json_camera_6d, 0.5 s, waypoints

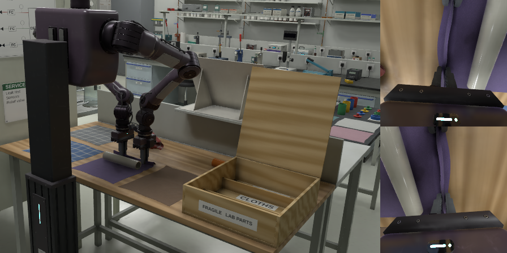R -212 160 1877, -5 96 28, 57 -20 79, 9. L -324 132 1955, -4 96 28, -58 21 -79, 10. Base. Camera 1544, 4 -96 -28
{"right": {"position": [-0.212, 0.160, 1.877], "rotation": [-0.817, -0.197, 0.542, 0.575, -0.202, 0.793], "gripper": 0.009}, "left": {"position": [-0.324, 0.132, 1.955], "rotation": [0.814, 0.194, -0.548, -0.580, 0.206, -0.788], "gripper": 0.010}, "base": [0.000, 0.000, 0.000]}

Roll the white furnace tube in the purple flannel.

{"right": {"position": [-0.216, 0.163, 1.871], "rotation": [-0.817, -0.194, 0.543, 0.574, -0.200, 0.794], "gripper": 0.000}, "left": {"position": [-0.329, 0.134, 1.950], "rotation": [0.813, 0.200, -0.547, -0.580, 0.200, -0.790], "gripper": 0.001}, "base": [0.000, 0.000, 0.000]}
